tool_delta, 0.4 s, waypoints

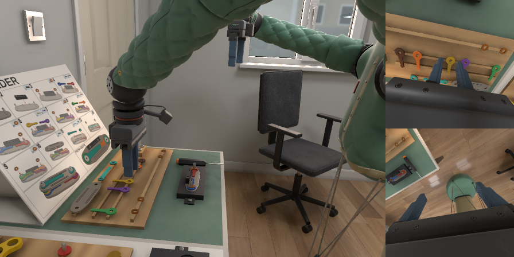R 142 76 916, 0 100 0, 34 0 94, 110. L -138 317 613, 1 100 0, -13 0 -99, 29. Base. Camera 1190, 1 32 95, 100 -4 0

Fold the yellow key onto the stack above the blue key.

R499500500500500500500 L496503506500499494500 B500500500
